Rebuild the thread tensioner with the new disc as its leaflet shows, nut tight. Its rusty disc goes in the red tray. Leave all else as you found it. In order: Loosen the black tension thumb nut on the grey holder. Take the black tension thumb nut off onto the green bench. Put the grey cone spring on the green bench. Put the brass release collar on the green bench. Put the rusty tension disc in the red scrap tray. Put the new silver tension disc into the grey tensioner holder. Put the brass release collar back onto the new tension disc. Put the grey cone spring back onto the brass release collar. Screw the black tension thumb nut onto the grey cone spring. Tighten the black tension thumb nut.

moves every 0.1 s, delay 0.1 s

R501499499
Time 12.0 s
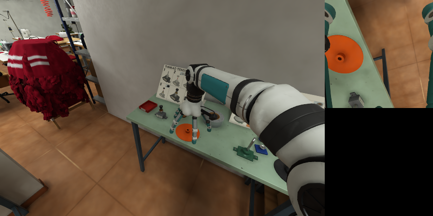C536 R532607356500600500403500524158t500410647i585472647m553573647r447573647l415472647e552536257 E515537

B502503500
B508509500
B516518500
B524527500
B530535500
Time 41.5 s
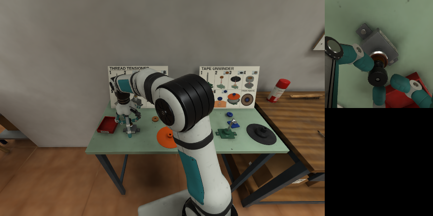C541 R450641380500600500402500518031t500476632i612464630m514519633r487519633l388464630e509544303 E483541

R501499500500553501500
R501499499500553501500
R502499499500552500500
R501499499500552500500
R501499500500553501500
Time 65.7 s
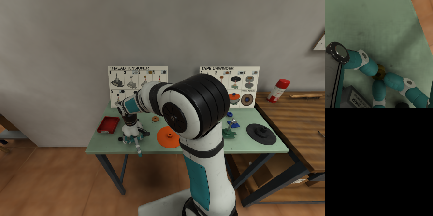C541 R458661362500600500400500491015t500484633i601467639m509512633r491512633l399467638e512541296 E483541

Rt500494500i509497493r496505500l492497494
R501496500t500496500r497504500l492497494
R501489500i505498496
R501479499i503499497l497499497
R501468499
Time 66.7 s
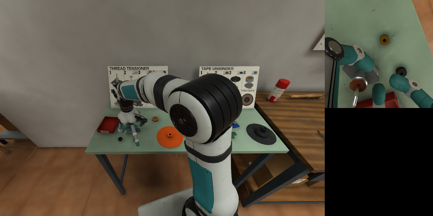C541 R456640368500600500401500490030t500477633i612464629m513518633r486518632l387463629e515540294 E483541

R489508525
R495520513
R500522504
R501519500
R501513499
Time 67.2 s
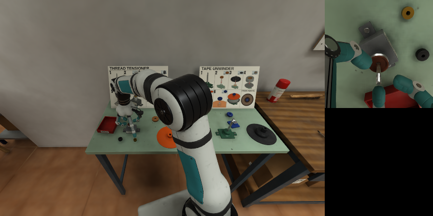C541 R450644380500600500401500489039t500473633i612464629m516522633r484522633l387463629e508545304 E483541

R501507499
hold
hold
Rt500502500m499499500r501499500
Rt500506500m497496500r503496500
hold
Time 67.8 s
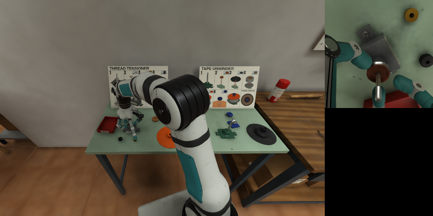C541 R450648380500600500401500489038t500473633i612464629m516522633r484522633l387463629e507546305 E483541

Rt500505500m497496500r503496500
Rt500504500m497496500r503496500
Rt500500499m499499499r501499499
Rt500501499i498501502m499499499r501499499l503501503
Ri496501503l506502505
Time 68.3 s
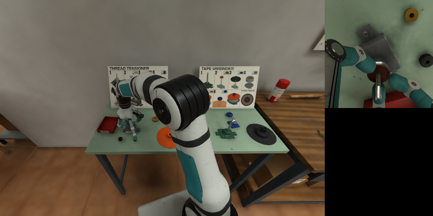C541 R450648380500600500401500489025t500480633i612464629m512517633r488517633l387463629e507546305 E483541

Rt500502499i496501504m499498499r501498499l506502505
Ri496501504l506502505
Ri496501504l505502504
Ri495502504r501499500l504501503
Ri498501502l503501502
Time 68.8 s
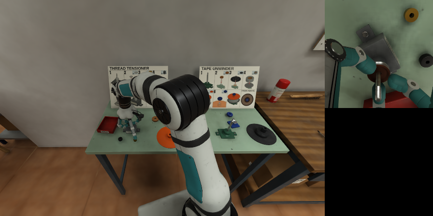C541 R450648380500600500401500489023t500480632i608465634m512516632r488516632l395466636e507546305 E483541

hold
Ri499500500
Ri501500499
R501493500i501500499
R501485500i497501502
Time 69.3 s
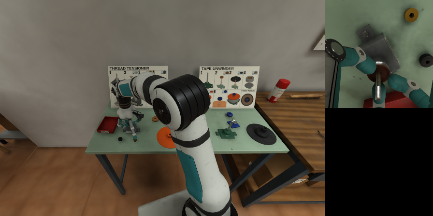C541 R450648380500600500401500489023t500480632i604466636m512516632r488516632l398467638e507546305 E483541

R502478499
R501475499
R500473500500499500500
R498474500500495500500
R488481504500480500500
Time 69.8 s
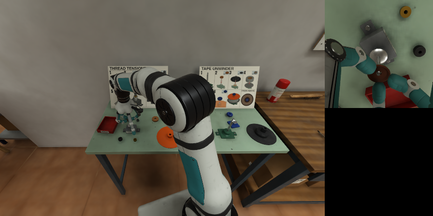C541 R450637380500600500401500489023t500480632i602467638m512516632r488516632l398467638e509544302 E483541

R475490509500464500500
R464501513500455500500
R458507515500452500500
R457512515500452500500
R457515513500454501500
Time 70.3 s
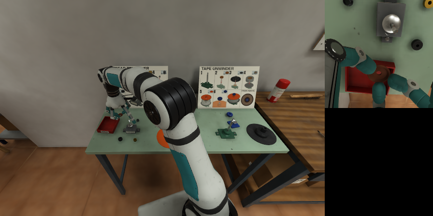C541 R435634386500600500428500431023t500480632i602467638m512516632r488516632l398467638e500551310 E483541

R461520508501461501500
R466525502501470501500
R474526498501480501500
R483524497500488501500
R492517498500494501500
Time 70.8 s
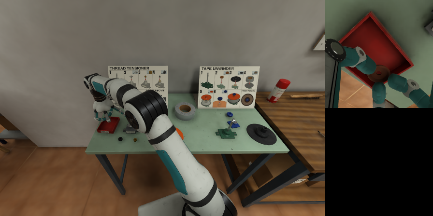C541 R415646389500600500485500401023t500480632i602467638m512516632r488516632l398467638e486565318 E483541

R498511499
R501505499
hold
hold
R501504499t500501500m499500500r501498499
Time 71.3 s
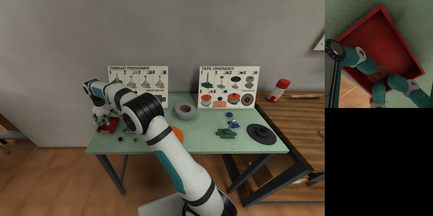C541 R413652389500600500490500401023t500480632i602467638m512516632r488516632l398467638e484567319 E483541

R501511500
R501515500
R501514500t500502499m499499499
R502511499
R502508499t500501499m500499500
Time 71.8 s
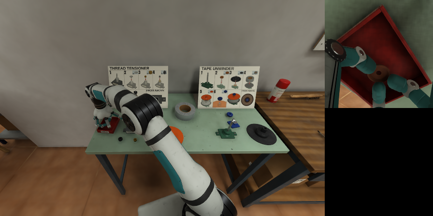C541 R413658389500600500490500401023t500480632i602467638m511516632r489516632l398467638e484569320 E483541

R501504500t500501500r500499500
R501501500500501500500t500499500m500501500r500501500
R501498499500502500500r499501500
R501498499500502500500t500498500m501502500
Rt500496500i504499497m503503500r497503500l496499497
